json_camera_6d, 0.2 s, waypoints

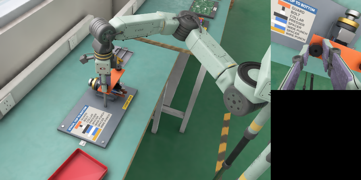R -122 -20 938, -6 70 71, 0 -71 70, 27. Base. Camera 806, 6 -70 -71
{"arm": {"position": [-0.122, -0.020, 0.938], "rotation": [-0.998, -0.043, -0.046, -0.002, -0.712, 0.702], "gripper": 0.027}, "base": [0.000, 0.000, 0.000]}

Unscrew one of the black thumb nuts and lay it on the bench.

{"arm": {"position": [-0.122, -0.020, 0.937], "rotation": [-0.855, 0.330, -0.401, -0.515, -0.633, 0.578], "gripper": 0.019}, "base": [0.000, 0.000, 0.000]}
